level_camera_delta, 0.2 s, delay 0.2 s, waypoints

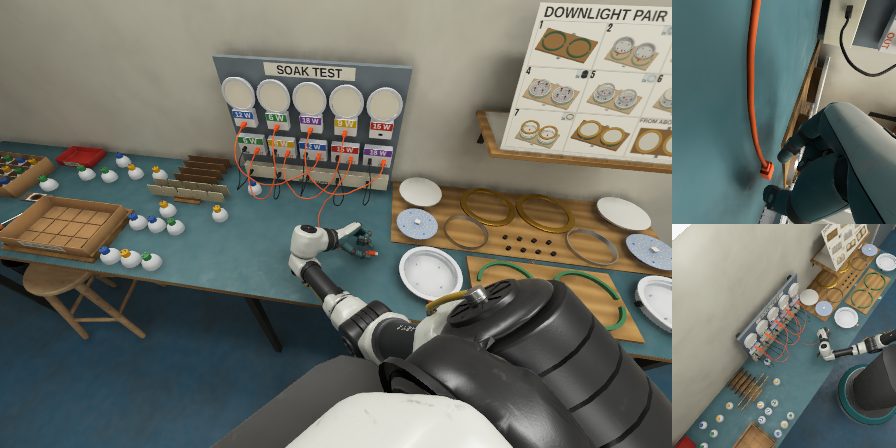R 100 696 480, 79 56 -25, 30 0 95, 14, tips 15 27 124, 15 67 125, 7 43 74, -10 41 66, -21 39 59. Base. Head -36 50. Camera 717, 0 77 64, 100 0 0

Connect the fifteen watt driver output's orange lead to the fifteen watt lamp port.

R500512500500500500501t500500500i500500500m500500500r500500499l500499500 B500499500
